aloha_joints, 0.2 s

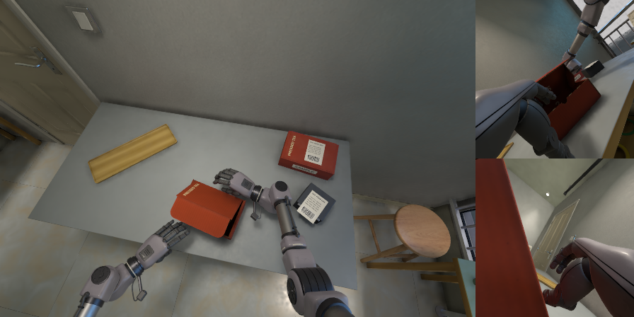R joints 17 -8 56 92 -62 -100, 506 70 106, 25 77 -59, 37 49 79, 40, tips 15 20 124, 23 74 125, 5 74 125, -13 75 122, -34 75 110. L joints -33 30 106 113 -35 -99, 296 223 86, 41 -42 -81, -57 58 -59, 96, tips 15 12 123, 26 -105 124, 5 -107 125, -16 -106 122, -40 -101 104. Torso joints 592. Base. Head 0 63. Camera 223 0 905, 45 0 -89, 0 -100 0
[-0.573, 0.528, 1.848, 1.976, -0.615, -1.724, 1.00, 0.015, 0.012, 0.123, 0.026, -0.105, 0.124, 0.005, -0.107, 0.125, -0.016, -0.106, 0.122, -0.040, -0.101, 0.104, 0.290, -0.143, 0.974, 1.599, -1.076, -1.754, 0.41, 0.015, 0.020, 0.124, 0.023, 0.074, 0.125, 0.005, 0.074, 0.125, -0.013, 0.075, 0.122, -0.034, 0.075, 0.110, 0.592, 0.000, 0.000, 0.000, -0.001, 1.101]

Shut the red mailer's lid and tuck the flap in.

[-0.653, 0.666, 2.029, 1.742, -0.530, -1.317, 0.99, 0.015, 0.012, 0.123, 0.026, -0.105, 0.125, 0.005, -0.107, 0.125, -0.016, -0.106, 0.122, -0.040, -0.103, 0.103, 0.291, -0.143, 0.972, 1.600, -1.075, -1.756, 0.41, 0.015, 0.020, 0.124, 0.023, 0.074, 0.125, 0.005, 0.075, 0.125, -0.014, 0.074, 0.122, -0.034, 0.075, 0.110, 0.592, 0.000, 0.000, 0.000, -0.001, 1.101]
